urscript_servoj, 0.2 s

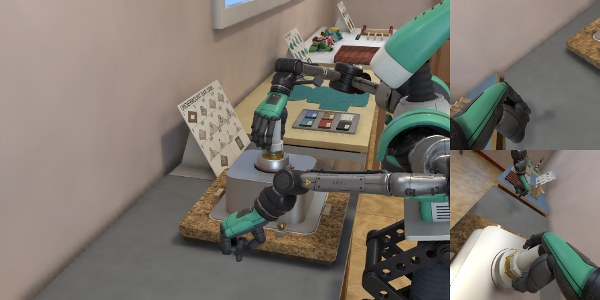R joints 104 47 -76 113 102 -68 -6, 445 -27 1012, 0 -1 -100, 27 96 -1, 66, tips 15 6 124, 21 87 125, 4 87 125, -13 88 122, -27 88 109. L joints 62 113 -59 130 76 -43 36, 421 415 903, 1 0 -100, -100 -9 -1, 0, tips 22 -44 81, 17 -48 125, 6 -43 75, -10 -40 66, -22 -38 60. Torso joints 189. Base. Camera 168 1330 1513, 28 -89 -36, -95 -30 0
servoj([1.8235, 0.8116, -1.3207, 1.9797, 1.7886, -1.1861, -0.1075]) # right
rq_move(79) # right
set_thumb([0.015, 0.006, 0.124]) # right
set_index([0.021, 0.087, 0.125]) # right
set_middle([0.004, 0.087, 0.125]) # right
set_ring([-0.013, 0.088, 0.122]) # right
set_little([-0.027, 0.088, 0.109]) # right
servoj([1.0786, 1.9808, -1.0322, 2.2634, 1.3295, -0.7546, 0.6271]) # left
rq_move(255) # left
set_thumb([0.022, -0.044, 0.081]) # left
set_index([0.017, -0.048, 0.125]) # left
set_middle([0.006, -0.043, 0.075]) # left
set_ring([-0.010, -0.040, 0.066]) # left
set_little([-0.022, -0.038, 0.060]) # left
set_torso([0.189])
set_base([0.000, 0.000, 0.0000])

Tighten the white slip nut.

servoj([1.7551, 0.6964, -1.2612, 1.7630, 2.0352, -1.3703, -0.6880]) # right
rq_move(77) # right
set_middle([0.004, 0.087, 0.126]) # right
set_little([-0.027, 0.090, 0.109]) # right
servoj([1.0767, 1.9787, -1.0348, 2.2614, 1.3267, -0.7526, 0.6275]) # left
set_thumb([0.021, -0.044, 0.081]) # left
set_middle([0.006, -0.043, 0.074]) # left
set_little([-0.023, -0.038, 0.060]) # left
set_torso([0.190])
set_base([0.000, 0.000, -0.0001])
